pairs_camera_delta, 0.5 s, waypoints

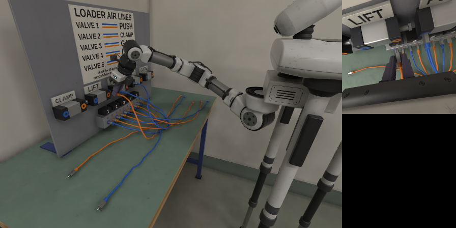R -258 -100 837, -47 69 55, 39 -40 83, 14. Base. Camera 503, 2 -90 -44

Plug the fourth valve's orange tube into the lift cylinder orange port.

position x=-6 y=+8 z=+8 rotation rx=+0.1 ry=-0.2 rz=+0.0 grip=-14 | base forward=+0 left=+0 turn_left=+0.0
